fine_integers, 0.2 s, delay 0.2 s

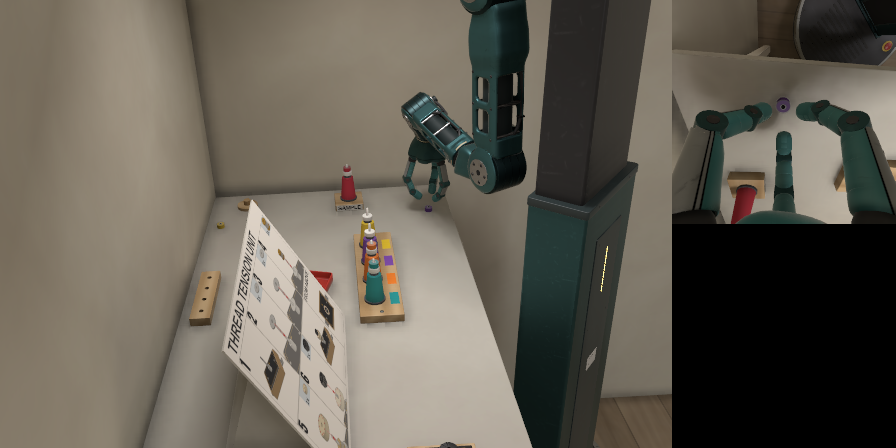R 308 -152 50, 0 1 -100, -26 97 1, 31, tips 0 -24 152, 20 12 152, -21 12 152. Base. Camera -535 1158 822, 58 -66 -48, -77 -63 -6
30759,-15186,4999,4045,-31150,-131,3073,0,-2359,15245,2043,1180,15187,-2063,1191,15215,0,0,0

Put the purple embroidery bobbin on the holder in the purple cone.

30817,-15195,4454,4043,-31149,-28,3076,0,-2339,15244,2022,1237,15183,-2096,1152,15210,23,-1,1
